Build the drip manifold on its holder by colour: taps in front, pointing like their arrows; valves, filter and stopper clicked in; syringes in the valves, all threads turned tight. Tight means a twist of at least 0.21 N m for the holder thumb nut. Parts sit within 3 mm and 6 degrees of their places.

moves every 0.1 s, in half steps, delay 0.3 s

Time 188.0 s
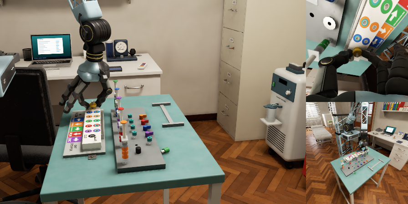C520 R438602532487598512413494451022t500477675i530607670m500522677r470607670e397433548

R498532501
R498532501
Ri500498501r500497501
hold
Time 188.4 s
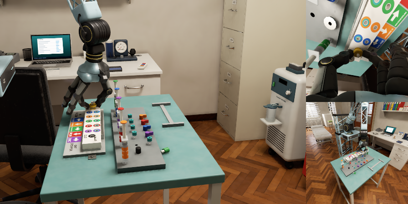C520 R439602532488599512413496450021t500479673i530600675m500524677r470599674e397433547

R498528501
R498512501
R498494501t500525489i500499500m500456478
R498492501t500509497m500484495
Rt500501499i500501500m500500501
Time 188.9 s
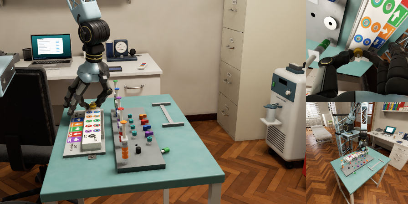C520 R439602532488599512413496451021t500479673i530597676m500524677r470595676e396433547

Rt500501499m500501500
Rt500501499
Rt500501499m500500499
Rt500499499m500502499
